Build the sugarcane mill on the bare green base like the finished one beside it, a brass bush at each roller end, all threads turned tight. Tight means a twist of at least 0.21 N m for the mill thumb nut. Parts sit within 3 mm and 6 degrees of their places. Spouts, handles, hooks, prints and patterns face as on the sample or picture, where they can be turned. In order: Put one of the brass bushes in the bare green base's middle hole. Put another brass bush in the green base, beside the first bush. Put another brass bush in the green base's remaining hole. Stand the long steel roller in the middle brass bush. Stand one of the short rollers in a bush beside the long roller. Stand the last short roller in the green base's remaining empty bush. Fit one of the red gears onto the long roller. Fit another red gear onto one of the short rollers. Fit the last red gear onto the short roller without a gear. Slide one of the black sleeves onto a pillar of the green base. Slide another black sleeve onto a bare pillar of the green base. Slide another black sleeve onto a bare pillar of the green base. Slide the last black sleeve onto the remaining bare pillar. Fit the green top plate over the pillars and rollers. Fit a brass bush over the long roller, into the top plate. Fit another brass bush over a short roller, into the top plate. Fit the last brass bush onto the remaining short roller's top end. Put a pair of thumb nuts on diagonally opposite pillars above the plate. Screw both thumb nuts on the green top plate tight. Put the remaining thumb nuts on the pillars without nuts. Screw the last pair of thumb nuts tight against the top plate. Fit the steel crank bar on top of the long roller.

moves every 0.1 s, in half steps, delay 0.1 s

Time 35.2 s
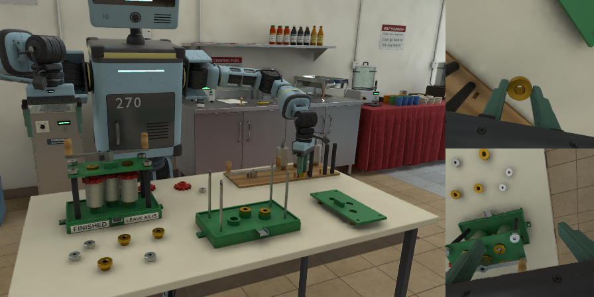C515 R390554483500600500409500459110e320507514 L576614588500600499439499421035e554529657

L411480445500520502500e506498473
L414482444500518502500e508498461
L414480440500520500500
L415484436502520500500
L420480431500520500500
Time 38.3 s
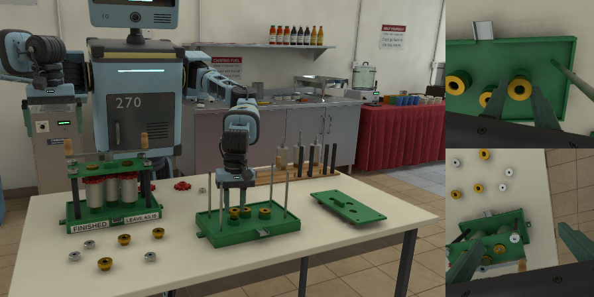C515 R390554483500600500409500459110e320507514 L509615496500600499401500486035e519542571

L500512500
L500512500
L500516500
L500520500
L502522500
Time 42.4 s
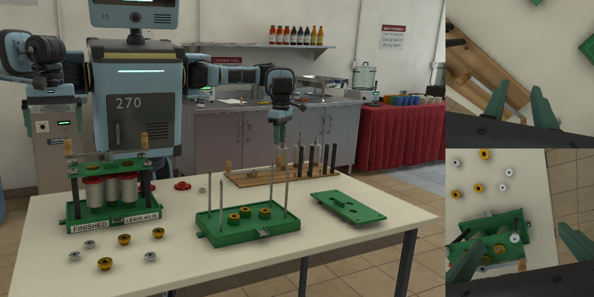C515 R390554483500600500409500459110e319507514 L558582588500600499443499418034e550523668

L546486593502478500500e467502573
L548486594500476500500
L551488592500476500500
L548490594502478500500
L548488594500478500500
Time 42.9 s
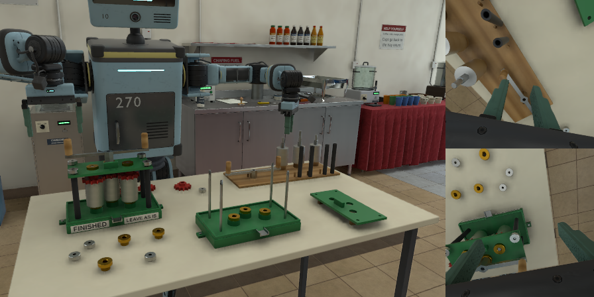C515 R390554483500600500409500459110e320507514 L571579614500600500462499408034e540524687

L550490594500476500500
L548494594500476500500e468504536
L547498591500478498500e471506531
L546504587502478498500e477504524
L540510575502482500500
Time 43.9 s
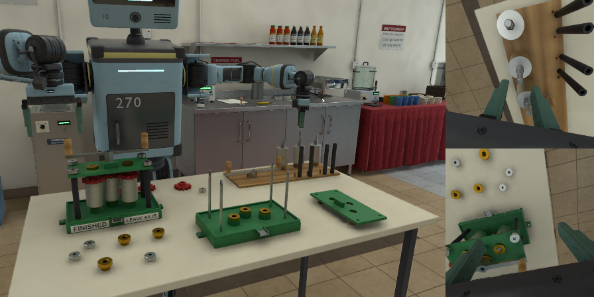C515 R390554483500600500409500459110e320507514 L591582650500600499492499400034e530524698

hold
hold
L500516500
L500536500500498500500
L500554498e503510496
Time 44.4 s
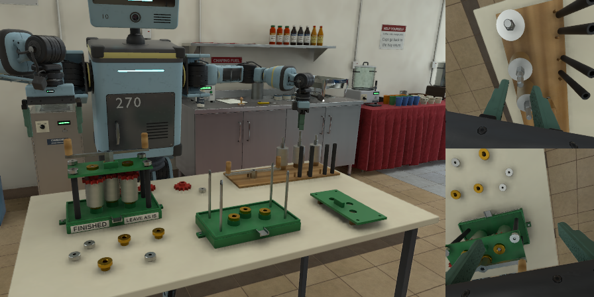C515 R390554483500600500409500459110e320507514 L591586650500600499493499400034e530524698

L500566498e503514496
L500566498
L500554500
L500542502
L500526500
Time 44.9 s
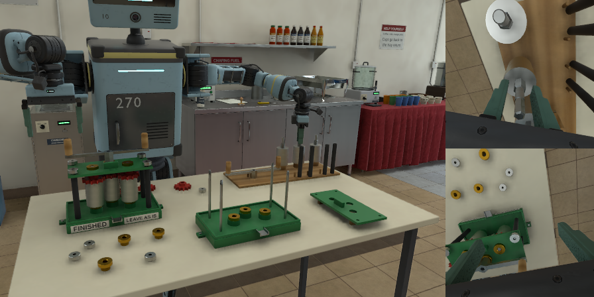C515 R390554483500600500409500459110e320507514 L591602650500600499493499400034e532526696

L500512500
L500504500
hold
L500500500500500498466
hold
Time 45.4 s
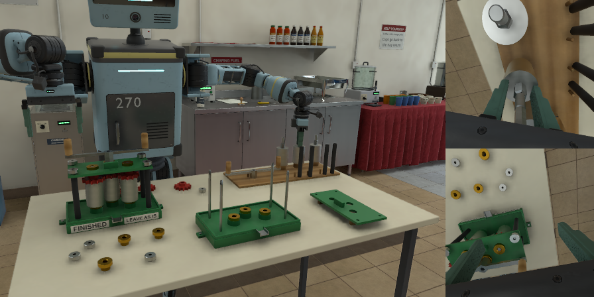C515 R390554483500600500409500459110e320507514 L591603650500600499493499400027e532526696

hold
hold
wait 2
L500480500
L500456500e493500507
L499426494e490498510
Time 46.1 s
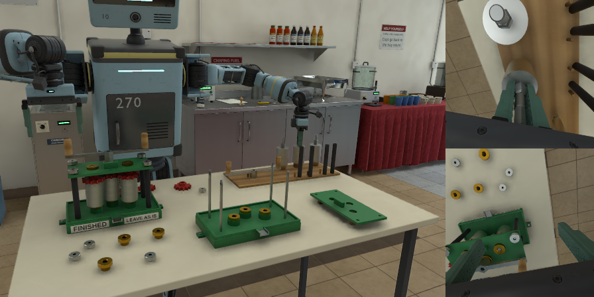C515 R390554483500600500409500459110e320507514 L591601650500600500493500400016e531526697

L494402489e492494509
L488394477e497490504
L481398463e503490496
L474408448e510492490
L468418434498502500500e520496480
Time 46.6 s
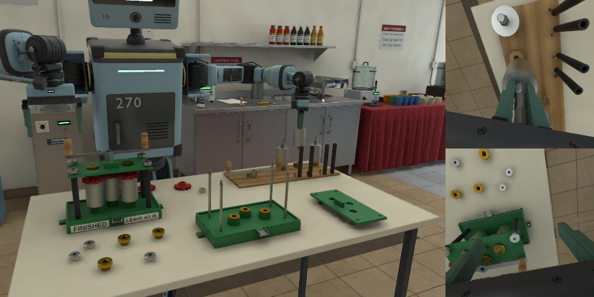C515 R390554483500600500409500459110e320507514 L588577644500600500493500400016e531524697

L463430423
L458442416
L455454411
L455462409500502500500
L454470407
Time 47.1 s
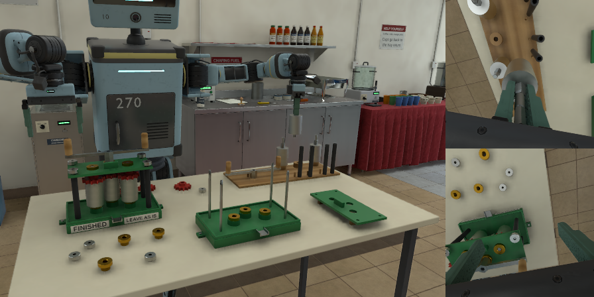C515 R390554483500600500409500459110e320507514 L577561623500600500492500400016e540522687

L452474406
L452480406
L452484404
L452488404500502500500
L452490404
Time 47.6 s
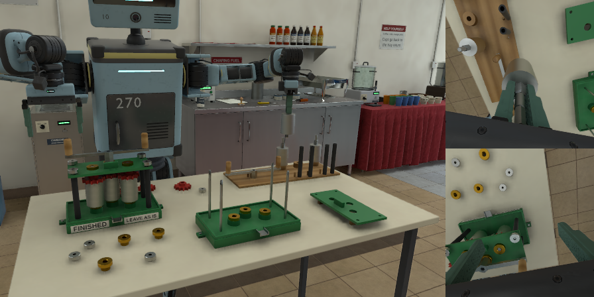C515 R390554483500600500409500459110e320507514 L563557597500600500491500400016e550521668

L452494404
L450496404
L450498404498502500500e517490407
L452500404
L454500407
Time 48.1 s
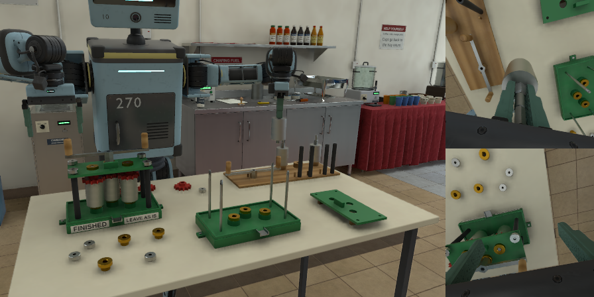C515 R390554483500600500409500459110e320507514 L550557571500600500490500401016e556520644

L452504406500502500500
L452506404
L452510404
L452512406
L453516409
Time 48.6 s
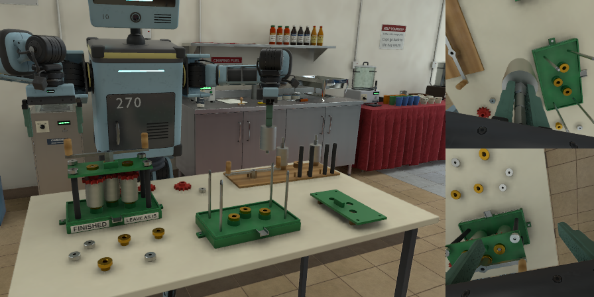C515 R390554483500600500409500459110e320507514 L537560545500600500489500401016e553521616

L453522409500502500500
L455528411e465504413
L456536414e461506421
L460544418e458514426
L465558430498502500500e458524436
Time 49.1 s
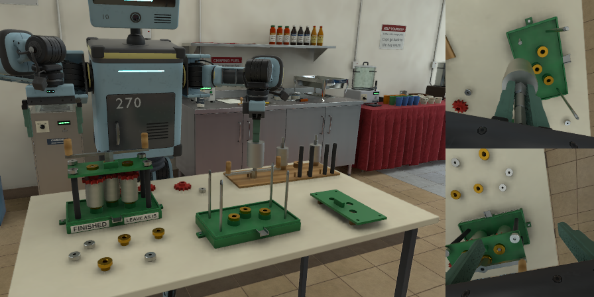C515 R390554483500600500409500459110e320507514 L524569520500600500488500401016e543524593

L473568443e463530450
L483568464e474530466
L491562482e483528482
L499544494e493520494
L502528500e496512499
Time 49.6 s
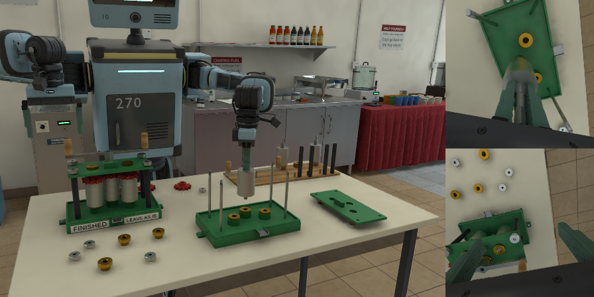C515 R390554483500600500409500459110e319507514 L519587509500600499488499401016e536531585

L501516504e500508500
L500498500
hold
hold
hold
hold
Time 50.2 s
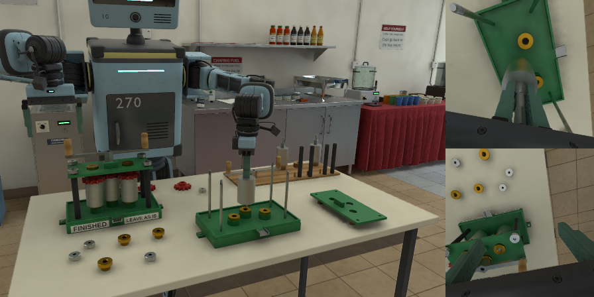C515 R390554483500600500409500459110e320507514 L519591509500600499488499401016e536533585

L500494502
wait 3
L498498502
L498504502
L500508502502500498500
L500508500
L498508500500500500500
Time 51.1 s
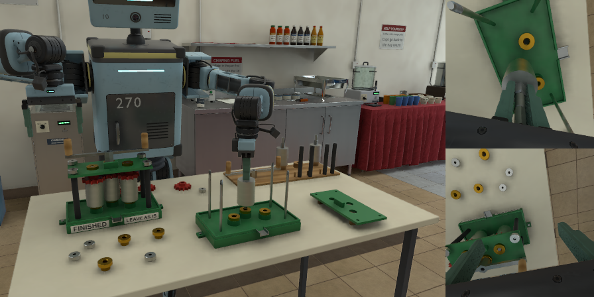C515 R390554483500600500409500459110e320507514 L519593509501600500488500401016e536534584

L498508500
L500508502
L500510500
L500508500
L498502500
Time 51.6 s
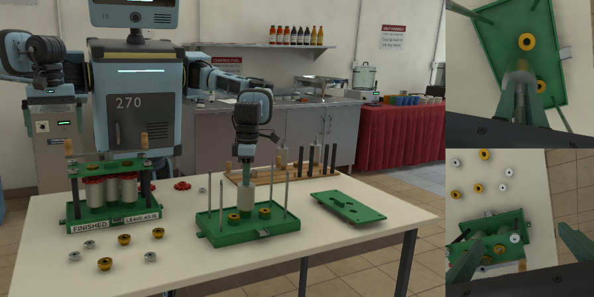C515 R390554483500600500409500459110e320507514 L519597509500600500488500401016e536536584

L498498502
L500496502
hold
hold
L500500500500500500512
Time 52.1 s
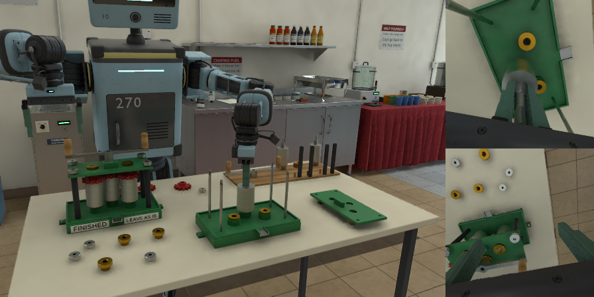C515 R390554483500600500409500459110e320507514 L519597509500600500488500401016e536536584

hold
hold
hold
L500498502
L500480502
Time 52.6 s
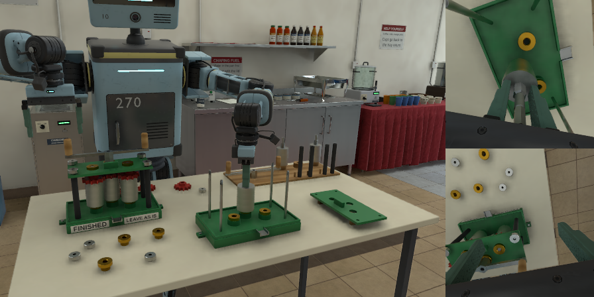C515 R390554483500600500409500459110e320507514 L518597509500600500488500401028e536536584

L500456500
L500430500
L502414502
L508418512500498500500
L517436528500494500500
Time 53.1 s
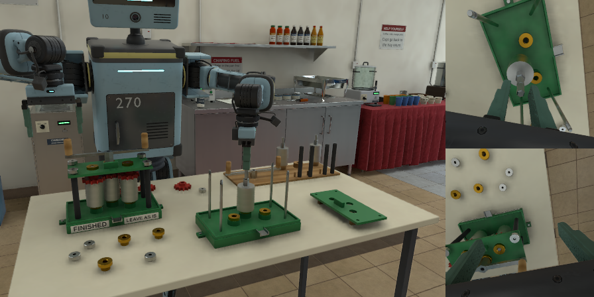C515 R390554483500600500409500459110e320507514 L519579510501600500488500401028e538528586

L534456556500490500500
L549470579500488500500
L555484591500486500500
L557490593500484500506
L555494591502486500500
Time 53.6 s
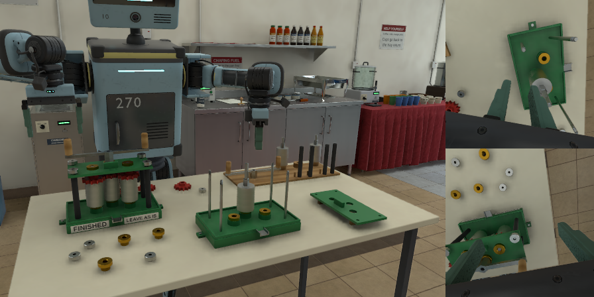C515 R390554483500600500409500459110e320507514 L532572531501600499500499400030e550525606

L555496591502486500500
L557498593502484500500
L557500593500486502500
L558500594500486502500
L557500591500486500500
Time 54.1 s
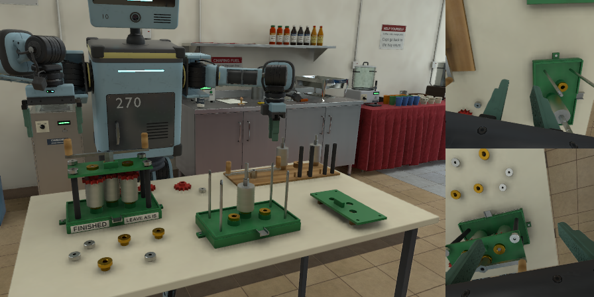C515 R390554483500600500409500459110e320507514 L548572556500600499514499401034e556525633

L555502591502484500500
L557504591502484500500
L557504591500486500500
L557504593500486500500
L555504593500486500500
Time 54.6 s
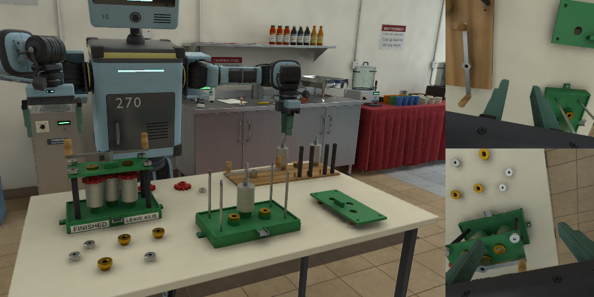C515 R390554483500600500409500459110e320507514 L563573581500600500528500404034e553523658

L557504591500486500500
L557504591500484500500
L555506591502484500500e475498562
L557506591502486498500
L557506591500486498500
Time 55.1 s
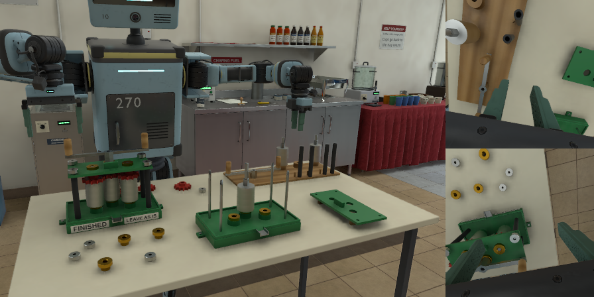C515 R390554483500600500409500459110e320507514 L579574606500600500541500409034e546522676

L555508593500486500500
L555510593500486500500
L557510591500484500500
L555512591500484500500e483502525
L555514591500486500500e486504520
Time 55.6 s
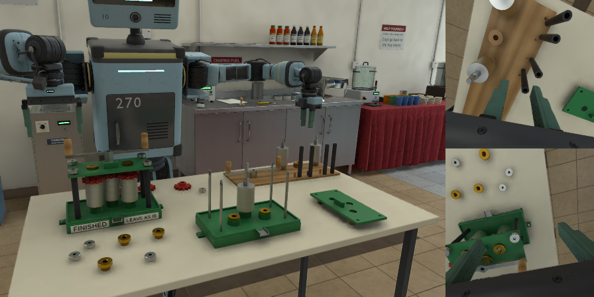C515 R390554483500600500409500459110e319507514 L595577631500600499554500416034e540521687

L555514589500486500500e489502514
L555518589500486498500e497500505
L552522584500486498500e500500500
L545528570502488500500e504502493
L532530553500490500500e506504493
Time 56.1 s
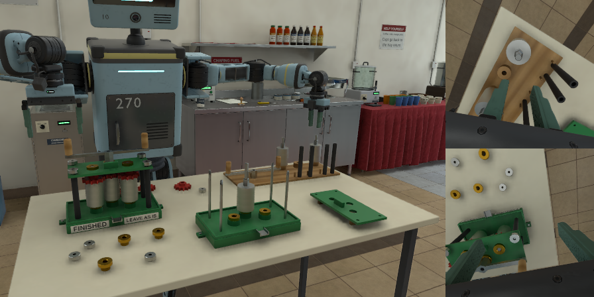C515 R390554483500600500409500459110e320507514 L609583654500600499564500423034e539521687

L520530531e503504495
L508528512502498498500e505506495
L502516502
hold
L500500500500500500500
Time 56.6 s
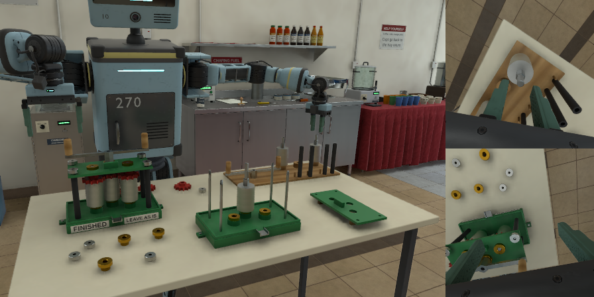C515 R390554483500600500409500459110e320507514 L612588659500600500566500425034e540522687

hold
L500504500
L500520500
L500538498
L500554498
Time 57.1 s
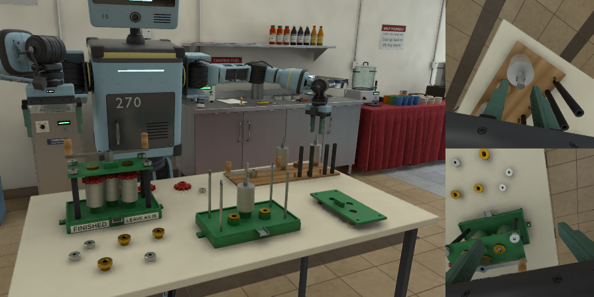C515 R390554483500600500409500459110e320507514 L612592658500600499566499425034e541523686

L502560498
L502548500
L500532500
L500516500
hold
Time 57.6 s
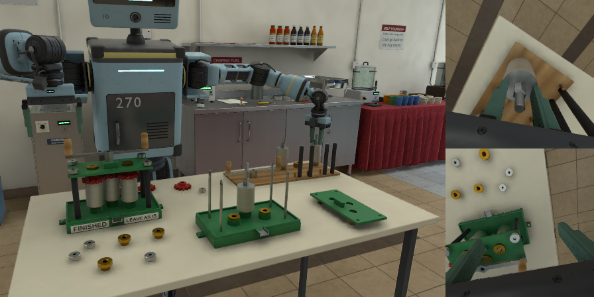C515 R390554483500600500409500459110e320507514 L612604658500600499566499425034e543524683

hold
L500500500500500500466
hold
hold
hold
L500498500
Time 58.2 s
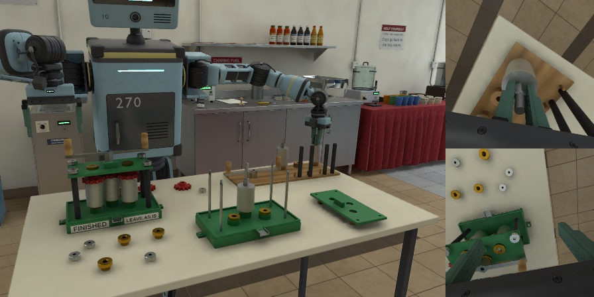C515 R390554483500600500409500459110e320507514 L612604658500600499566499425016e543524683

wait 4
L500498498
hold
hold
L500478498
L498454498
L495424495498500500500
L486402489498502500500e483494525
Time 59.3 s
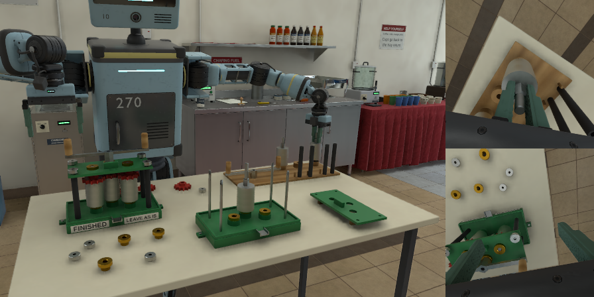C515 R391554483500600500409500459110e320507514 L612598658500600500566500425016e541522685

L469398471500504500500
L454414454500506500500
L441432437498508500500
L433450429498508500500e486498518
L426464422500510500500e492502511
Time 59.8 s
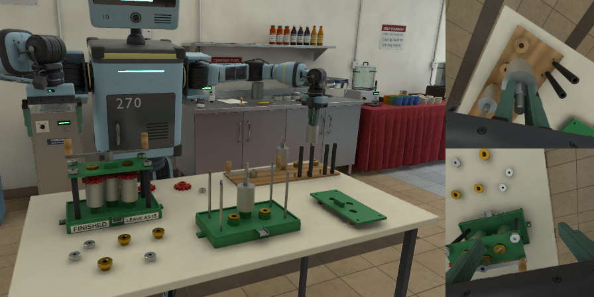C515 R390554483500600500409500459110e319507514 L601576647500600499562499422016e536520691

L425472419500510500500e497500504
L425476415500512500500e503500496
L427476416500512500500e511502488
L430474414498510502500
L432474415500510502500
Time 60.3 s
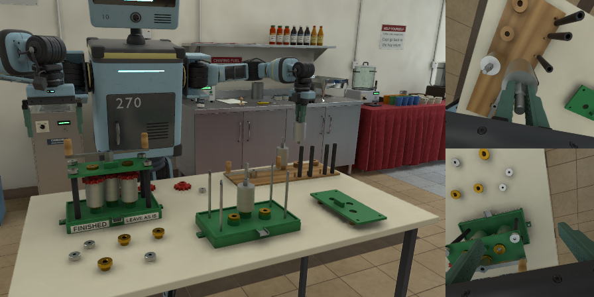C515 R390554483500600500409500459110e320507514 L581570625500600500554499416016e538520689

L432476411500512500500
L437476410500510500500
L439476408498510500500
L442474406500512500500
L447474408500512500500
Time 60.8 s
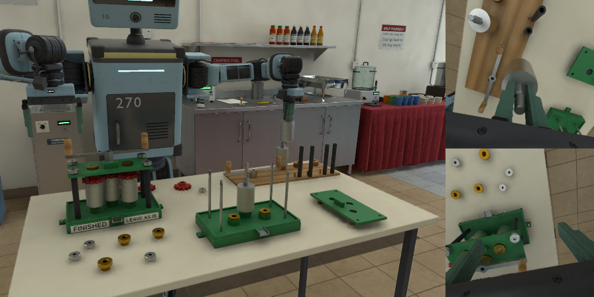C515 R390554483500600500409500459110e320507514 L563564601500600500545500411016e548521674

L450474404500510500500
L453476403498510500500
L457476401498510500500
L461474400500510500500e519496396
L464474399500510500500
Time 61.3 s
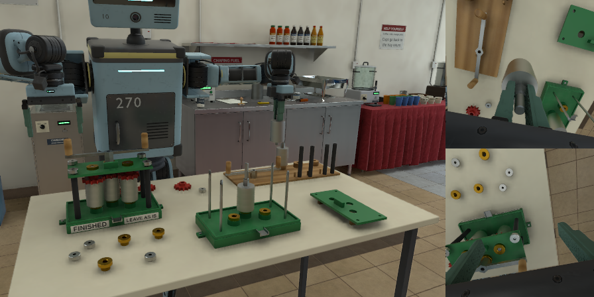C515 R390554483500600500409500459110e320507514 L550559575500600500536500407016e555522647

L466474397500512500500
L468474398498512500500
L472476396498510500500
L474476397500510500500e479484394
L476476395500510500500e471468400
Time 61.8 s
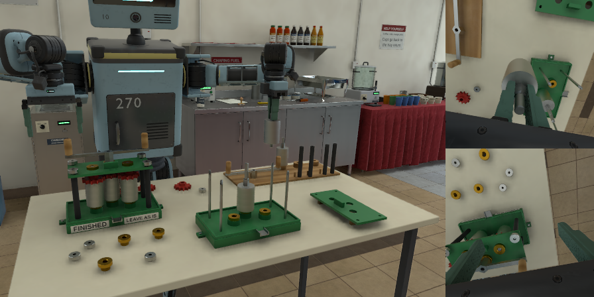C515 R390554483500600500409500459110e320507514 L542553546500600500526500404016e553519617

L478476396498510500500e464466405
L481482394498510500500e456476403
L482494396500510500500e448486404
L485520405500510500500e448500414
L488546420498508500500e455514432
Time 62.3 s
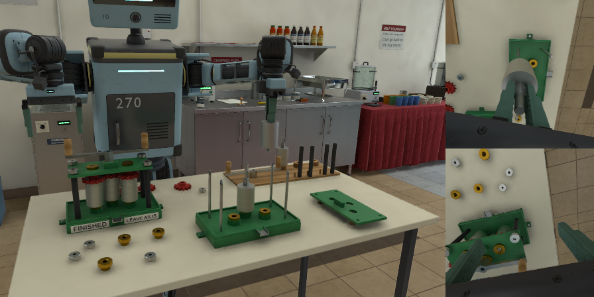C515 R390554483500600500409500459110e320507514 L536550518500600500517500401016e541514591

L493576445500506500500e470530455
L498594471e486542479
L500604490e497550495
L502598498e501546504
L502586502e501540504
